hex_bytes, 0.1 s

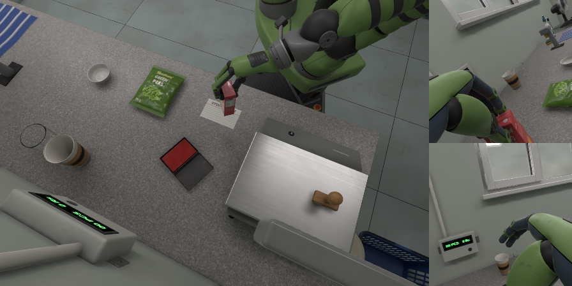R -178 350 599, 11 60 -79, -83 -39 -41, 118, tips 15 -28 141, 23 110 144, 6 110 144. L 11 528 328, -40 91 -12, 87 42 26, 26, tips 15 -16 147, 23 -56 144, 6 -58 144. Camera 714, -5 94 33, 100 5 0

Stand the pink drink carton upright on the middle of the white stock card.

80080080080080080000080080080080080080080080080084C81986F806841881E6A800800800800800800800800800
